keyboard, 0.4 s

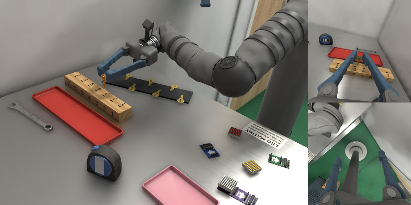R 168 267 1084, 0 100 0, -33 0 94, 124. L -97 416 772, -67 20 -71, -74 -6 67, 19. Camera 517, 5 55 84, 100 -9 0

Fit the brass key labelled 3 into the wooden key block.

L> d1 f8 s3 k3 e1 j2 x6
